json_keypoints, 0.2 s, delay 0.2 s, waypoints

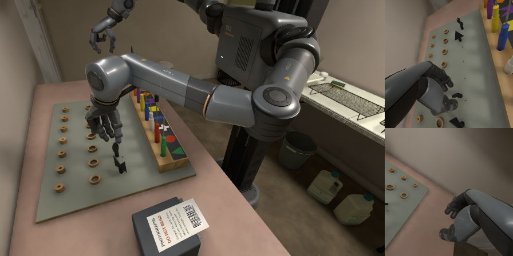R 557 -367 1025, 0 0 -100, 99 -10 0, 35, tips 16 21 123, 26 73 125, 6 72 125, -13 40 66. L 606 109 912, -13 23 -97, -49 83 26, 29, tips 17 -24 124, 26 -69 125, 6 -69 124, -13 -40 66. Base. Camera 621 606 1315, -40 -69 -60, -90 43 10
{"right": {"points": [557.4, -367.5, 1144.8, 530.0, -364.3, 1024.9, 584.3, -370.0, 1024.8], "thumb": [16.4, 21.4, 123.4], "index": [25.9, 72.6, 124.7], "middle": [5.6, 72.4, 124.5], "ring": [-13.1, 40.2, 66.4]}, "left": {"points": [621.1, 82.1, 1027.6, 593.8, 129.7, 918.1, 617.5, 89.2, 905.4], "thumb": [16.6, -24.3, 123.8], "index": [25.6, -69.3, 124.7], "middle": [5.6, -69.5, 124.4], "ring": [-13.1, -40.1, 66.4]}, "base": [0.0, 0.0, 0.000]}

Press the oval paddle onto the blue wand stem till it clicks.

{"right": {"points": [558.0, -367.7, 1145.4, 530.7, -364.5, 1025.5, 584.8, -370.2, 1025.4], "thumb": [16.4, 21.1, 123.4], "index": [26.0, 72.6, 124.7], "ring": [-13.3, 40.3, 65.8]}, "left": {"points": [620.3, 83.0, 1013.3, 595.7, 126.0, 902.3, 614.5, 93.9, 892.4], "thumb": [16.6, -30.3, 123.8], "index": [25.6, -64.3, 124.7], "middle": [5.6, -64.5, 124.4], "ring": [-13.3, -40.8, 65.7]}, "base": [0.0, 0.0, -0.001]}
